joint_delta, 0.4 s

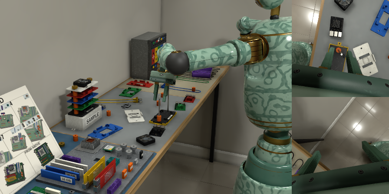R joints 85 78 -75 103 123 -133 1, 419 -504 162, -12 -29 -95, -94 33 2, 110. L joints 89 66 -88 116 123 -134 27, 412 389 120, -12 37 -92, 95 31 0, 32. Torso joints 291. Base. Camera -568 1618 698, 61 -71 -34, -75 -66 1

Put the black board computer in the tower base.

R500500500500501499501500 L520616552538533544407511 B500500500
